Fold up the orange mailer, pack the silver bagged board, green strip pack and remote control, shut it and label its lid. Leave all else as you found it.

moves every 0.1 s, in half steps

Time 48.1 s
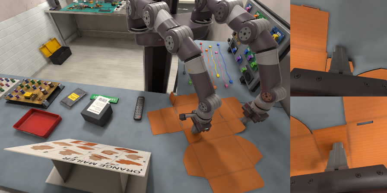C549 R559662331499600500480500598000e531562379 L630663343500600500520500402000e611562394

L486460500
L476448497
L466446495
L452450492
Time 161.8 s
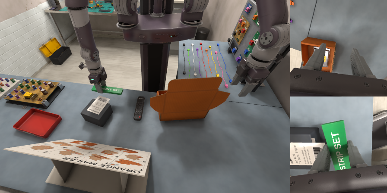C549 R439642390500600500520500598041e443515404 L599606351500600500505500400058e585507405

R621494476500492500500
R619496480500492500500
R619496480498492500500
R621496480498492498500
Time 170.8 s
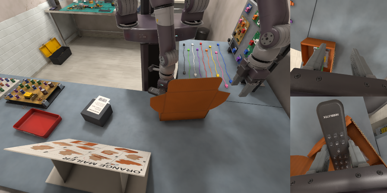C549 R526639375499600500538501593045e508519403 L599606351500600500505500400058e585507405

R611500482500402500500
R613506478500432498500
R605518479500464498500
R562540488500486498500
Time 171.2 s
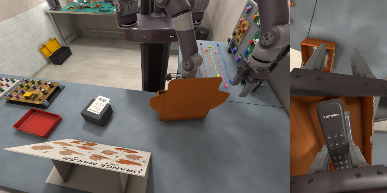C549 R546641370499600500496500600045e520529404 L599606351500600500505500400058e585507405

R520558497
R500556500
R496544502
R498530502
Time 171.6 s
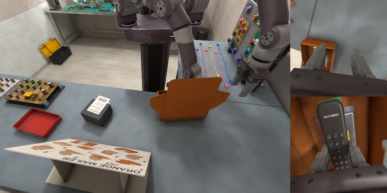C549 R549654370500600500495499600045e523540403 L599606351500600500505500400058e585506405

R500518502
R498508502
hold
hold
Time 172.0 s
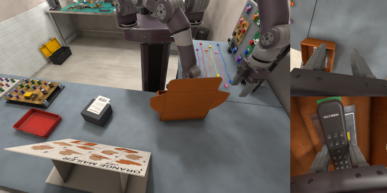C549 R549656370500600500495500600045e523542403 L599606351500600500505500400058e585507405

hold
R498498502500500500515
hold
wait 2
R500496500
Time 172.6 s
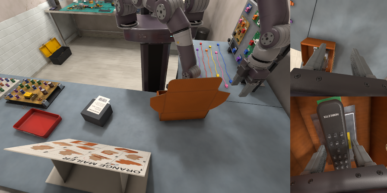C549 R549656370500600500495500600060e523542403 L599606351500600500505500400058e585507405

R500484500
R498466504
R498444510
R494428514
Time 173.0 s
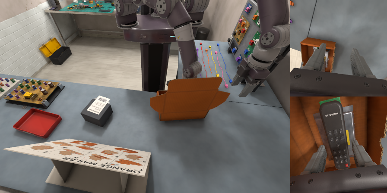C549 R549649370500600500495500600060e522536404 L599606351500600500505500400058e585507405

R470424513500498500500
R442428508500496500500
R416438501
R402448497500502502500
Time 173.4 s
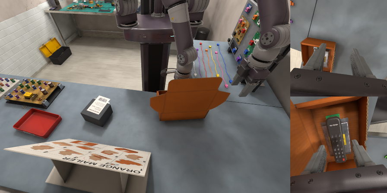C549 R539634371501600499493501600060e515519405 L599606351500600500505500400058e585507405

R394452495500506502500
R394450495502508502500
R396450495502508502500
R398446493500510502500
